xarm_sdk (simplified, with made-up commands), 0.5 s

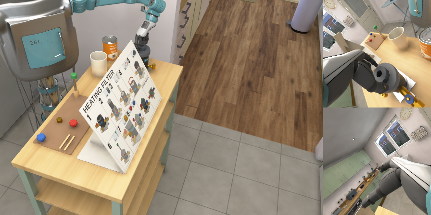R 415 -378 526, 66 75 -6, 75 -65 14, 96, tips 15 -12 123, 21 106 124, 4 106 125. L 381 428 164, -1 1 -100, -40 92 1, 44, tips 15 -6 124, 16 -87 125, 7 -44 68. Base. Camera 1568 -367 1126, -55 45 -70, 57 82 8
right.set_servo_cartesian([414.5, -378.0, 526.0, 111.2, -81.1, 117.9])
right.set_gripper_position(850)
right.move_thumb(15.0, -12.0, 123.1)
right.move_index(21.2, 105.6, 124.2)
right.move_middle(4.0, 106.3, 125.3)
left.set_servo_cartesian([380.6, 427.9, 164.4, 179.5, -0.2, -156.3])
left.set_gripper_position(392)
left.move_thumb(15.2, -6.1, 123.9)
left.move_index(15.6, -86.6, 125.1)
left.move_middle(6.6, -44.1, 68.0)
base.move(0.0, 0.0, 0.0)

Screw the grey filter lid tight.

right.set_servo_cartesian([414.9, -378.3, 525.8, 111.3, -81.1, 117.7])
left.set_servo_cartesian([381.5, 430.0, 163.9, 179.8, 0.0, -96.4])
left.set_gripper_position(367)
left.move_thumb(15.2, -8.1, 123.9)
left.move_index(14.6, -85.6, 125.1)
left.move_middle(6.6, -43.6, 73.9)
